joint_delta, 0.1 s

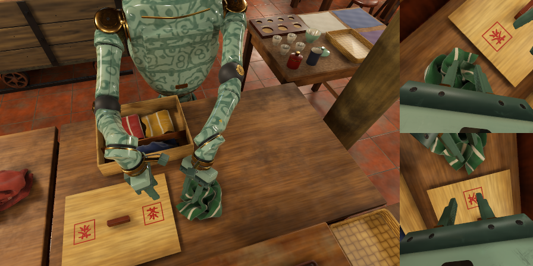R joints 66 15 -21 68 86 -128 -26, 657 -209 111, 20 24 -95, 98 -3 20, 42. L joints 82 -15 -56 29 72 -69 -1, 688 -100 72, 37 -38 -85, -82 -57 -9, 34. Torso joints 268. Base. Camera 983 -174 813, -57 19 -80, 28 96 3

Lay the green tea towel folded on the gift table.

L529446514370509553417500 B500500500
